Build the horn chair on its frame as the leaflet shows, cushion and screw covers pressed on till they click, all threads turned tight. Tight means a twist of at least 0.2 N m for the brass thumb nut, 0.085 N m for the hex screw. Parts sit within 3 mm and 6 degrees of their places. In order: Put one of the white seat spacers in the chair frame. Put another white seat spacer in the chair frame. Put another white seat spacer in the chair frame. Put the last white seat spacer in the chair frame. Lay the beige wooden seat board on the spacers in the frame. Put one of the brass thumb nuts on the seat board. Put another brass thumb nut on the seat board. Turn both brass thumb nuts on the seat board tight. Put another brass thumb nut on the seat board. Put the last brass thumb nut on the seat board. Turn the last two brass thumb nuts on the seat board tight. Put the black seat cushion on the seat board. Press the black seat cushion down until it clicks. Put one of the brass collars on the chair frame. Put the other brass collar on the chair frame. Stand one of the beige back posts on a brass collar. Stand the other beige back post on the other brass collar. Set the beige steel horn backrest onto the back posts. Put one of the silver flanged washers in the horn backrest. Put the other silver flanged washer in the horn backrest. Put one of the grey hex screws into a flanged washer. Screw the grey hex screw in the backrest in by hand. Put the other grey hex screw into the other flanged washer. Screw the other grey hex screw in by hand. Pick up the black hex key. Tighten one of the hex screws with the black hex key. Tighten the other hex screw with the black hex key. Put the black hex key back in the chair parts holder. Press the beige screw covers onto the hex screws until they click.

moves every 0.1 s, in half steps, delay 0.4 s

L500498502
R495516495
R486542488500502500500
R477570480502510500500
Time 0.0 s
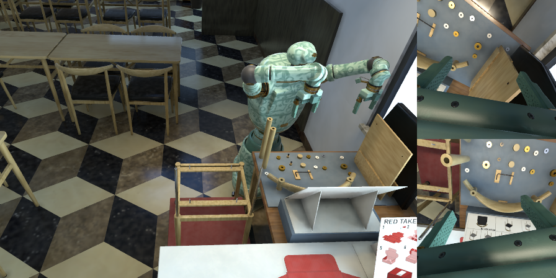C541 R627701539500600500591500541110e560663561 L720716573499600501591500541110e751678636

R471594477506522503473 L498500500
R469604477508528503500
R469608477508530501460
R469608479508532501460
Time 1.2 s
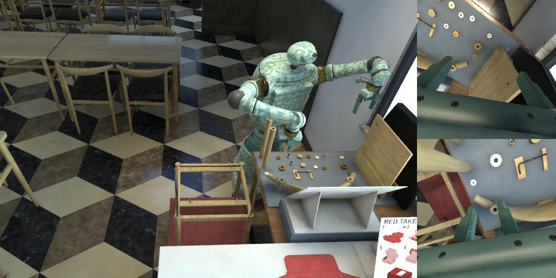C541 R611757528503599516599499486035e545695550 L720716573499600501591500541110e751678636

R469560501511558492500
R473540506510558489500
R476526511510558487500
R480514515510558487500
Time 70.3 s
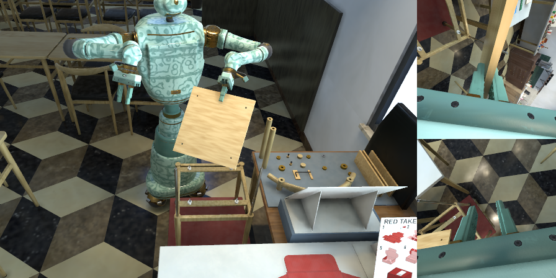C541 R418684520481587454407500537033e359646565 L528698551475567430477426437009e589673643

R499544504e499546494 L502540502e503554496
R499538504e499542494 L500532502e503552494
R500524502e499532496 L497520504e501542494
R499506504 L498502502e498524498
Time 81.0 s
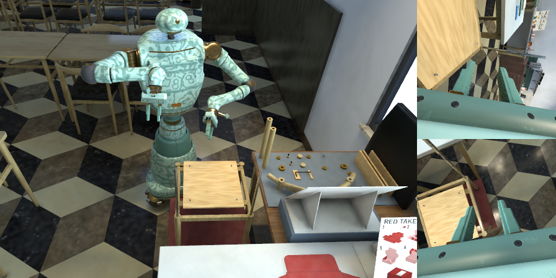C541 R450714531497587451400500505039e379667552 L514754556485553416467417454039e578727649

R540526516500496498500 L490404458509506493500
R528518512 L493424467507504495500
R519510509 L495450481505502497500
R509504505 L499476492
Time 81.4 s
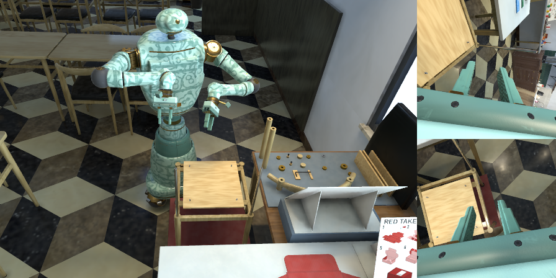C541 R462722535499587450400499501039e392669549 L512731546484562423457426449039e578715629

hold
hold
hold
B500501500
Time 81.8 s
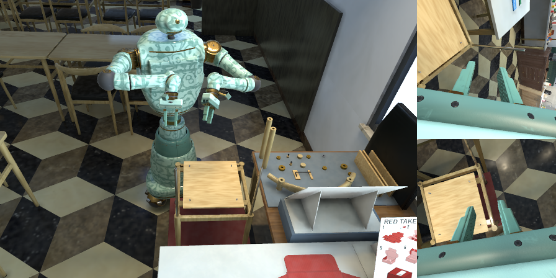C541 R467724537500587450400500500039e396671548 L511720541484565426453429447039e576707620

B500504500
L500500502 B500509499
B501514498
B501518498
B501523498
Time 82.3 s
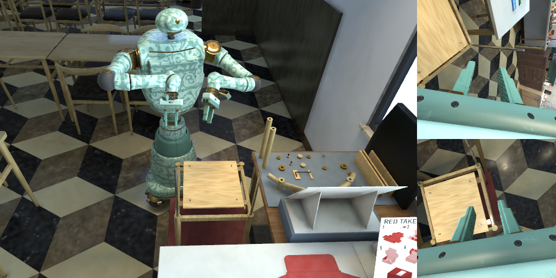C541 R467725537500587450400500500039e397671549 L511720541484565426453429447039e577707621

B501528497
B501532496
B501537496
B502541496
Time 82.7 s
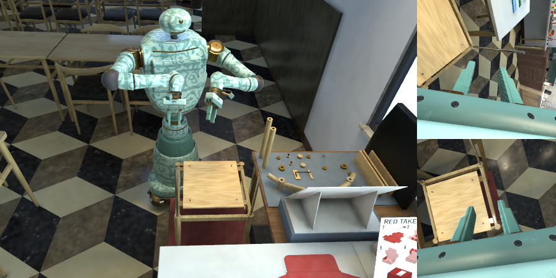C541 R473725538500587450400500501039e404671551 L517720542484565426453429448039e584707622

B502544495
B502547494
B502550494
B502553494
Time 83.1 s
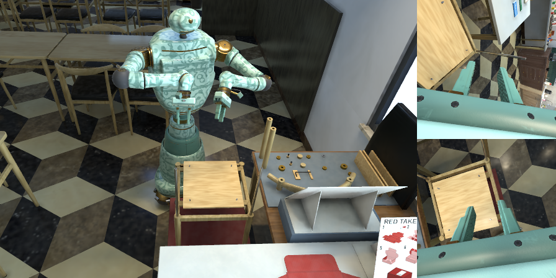C541 R486725542499587450400500502039e417671556 L530720546483565426453429448039e599707624

B502556494
B502559494
B502560494
B503561494
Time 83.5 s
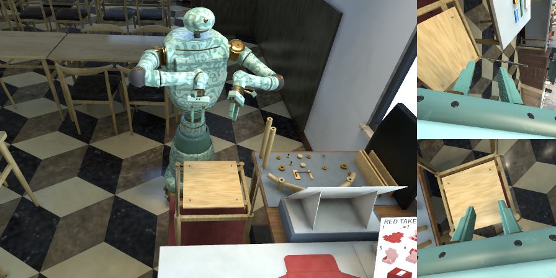C541 R504725547499587450400500503039e436671562 L548720550482565426452429449039e619707628

B503562493
B502562493
B502563493
B503562493
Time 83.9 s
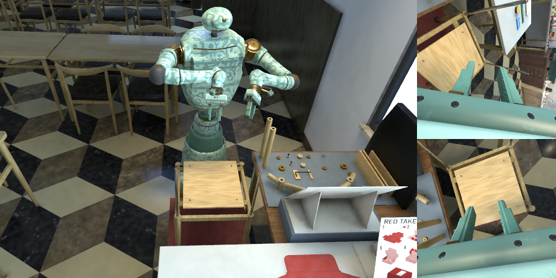C541 R527724553498587450400500505039e460671569 L571720555480565427451429450039e644707631

B503562493
B502561494
B502559494
B503557494
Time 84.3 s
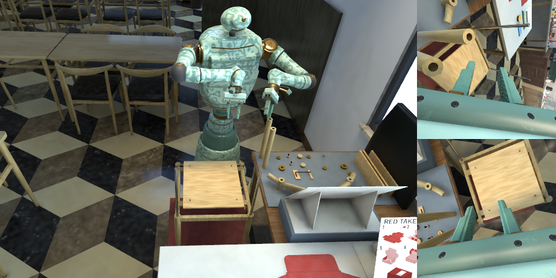C541 R551724559497587450400500507039e484671577 L595720560479565427450429451039e669707635

B502556494
B502553494
B502550494
B502547495
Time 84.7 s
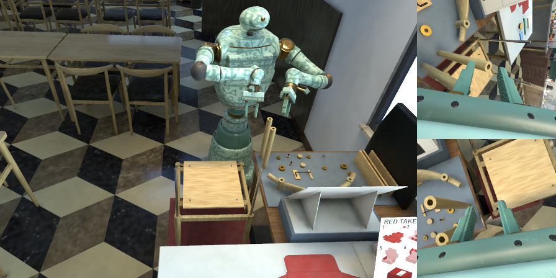C541 R574724564496587450400500509039e508671583 L619720564477565427449429452039e694707637

B502543495
B502539496
B501535496
B501531496
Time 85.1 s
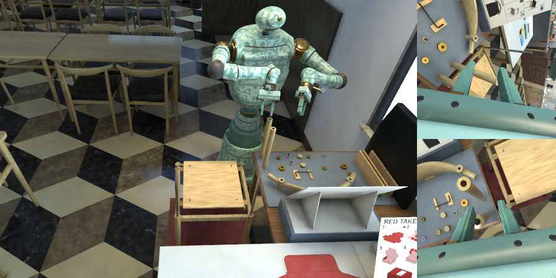C541 R595724568495587451401500511039e528671588 L639720567476565428448429453039e715707639

B501527497
B501522498
B501517498
B500513499
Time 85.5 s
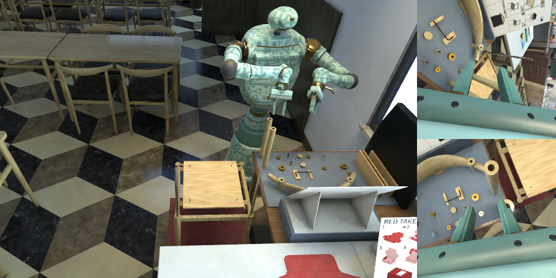C541 R609725570494587451401500512039e542671591 L654720569475565428448429454039e730707640

B500508499
hold
hold
R498504500 L500502498
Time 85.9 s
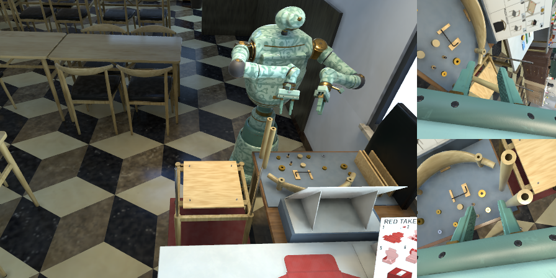C541 R617725572494587451401500513039e549671593 L662720570475565428447429454039e737707641

R504524499500496500500 L518520487505504495500
R509552497500492500500 L539544469510508487500
R511578494500486500500 L551570457515516478500
R511596494500480500500 L558588452519522468500
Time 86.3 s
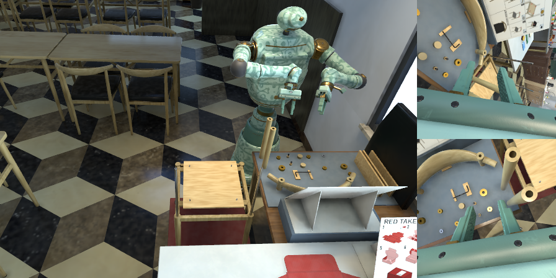C541 R618725572494587451401500513039e550671593 L663720570475565428447429454039e738708641

R511604496498478500500 L557600456520526461500
R511604496498478500500 L552604461519528456500
R510606498498478500500 L549610467513530453500
R509606497498480500500 L543612470509530453500
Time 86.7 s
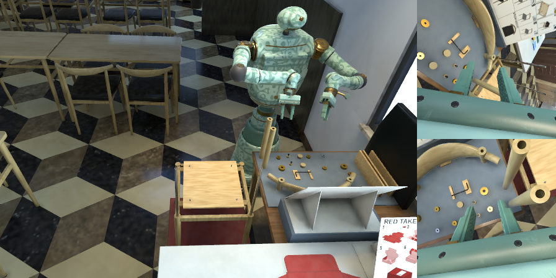C541 R620738571497587451400500505039e550684592 L672732563477574437435440454039e739708641

R506606499500482498500 L536616475507528455500
R504604499500484498500 L529616480502524460500
R504602501498488500500 L520616487499520469500
R504598503498492500500 L513614492497516477500
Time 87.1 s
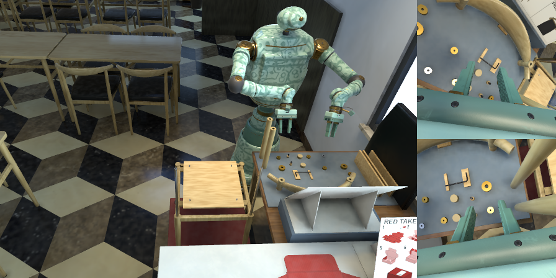C541 R623761570505587450401499490039e549700595 L683755555491586450411471465039e733711637

R502578500 L507594495496508485500
R500554500 L500568498
R498528502 L498536500
R498510502
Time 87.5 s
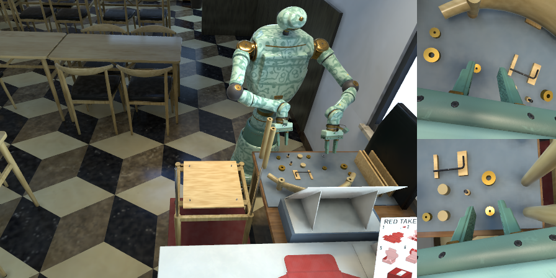C541 R624783569509587451402499480039e551713599 L689781550506588452402496481039e724719635

R500500500
hold
hold
hold
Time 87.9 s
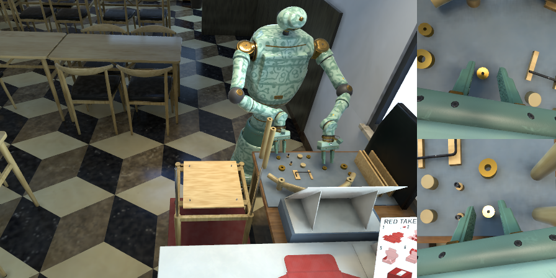C541 R624794569510587451402500479039e552717601 L689794550509587451401500483039e720723635

hold
R502498500
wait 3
R500516500 L502518502
R500534500 L504538503
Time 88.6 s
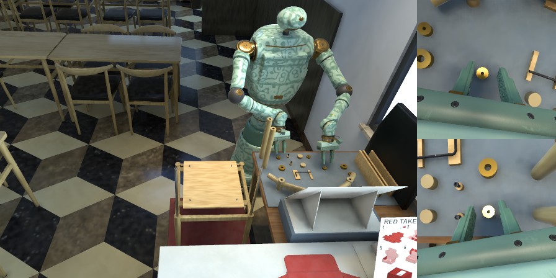C541 R624794569510587451402500479039e552717601 L689793550509586450401500483039e720723636

R500536502 L502540502
R500528502 L500532502
R500526502 L500528502
R500524502 L500524502
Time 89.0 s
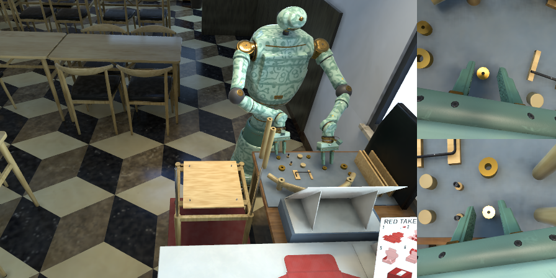C541 R624797569510587451402500479039e553718601 L690798550509586451401501483039e719724636

R500512500500498500500 L500514502
R500502500500498500461 L500504502500500500461
hold
L500498500
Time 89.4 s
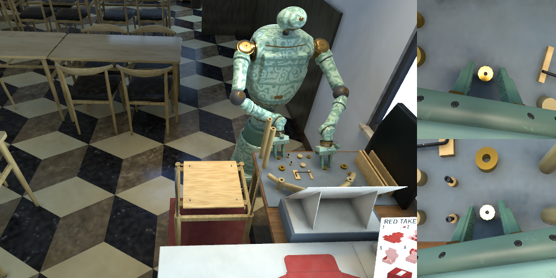C541 R624803569510587451402500479039e555722603 L690804550509586451401500483039e716727636

hold
R500494500 L500494500
R500466500 L500472502
R502432500 L502444500
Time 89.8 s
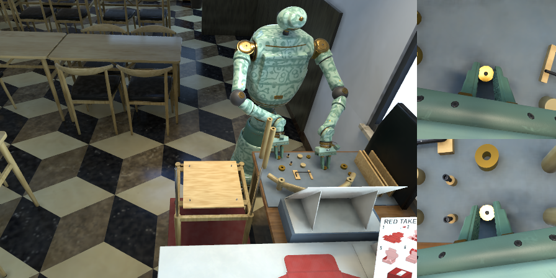C541 R624804569511587451402500479023e555722603 L690805550509586451401500483023e715727636

R504402499 L504416501500496500500
R505384495 L506398503500492500500
R512376490 L511392506502482500500
R518376487500498500500 L519392507502472500500
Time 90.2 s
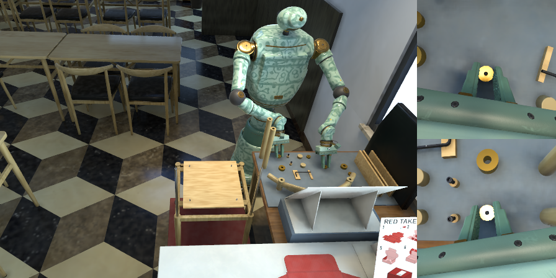C541 R625797569511587451402500478023e553718601 L690799550509586450401500483023e719725636

R527378480500496500500 L527392508500464500500
R535380471500496500500e522426475 L533392511500458500500
R546388462 L542398514502454500500
R555394456500498500500 L552402518502452500500
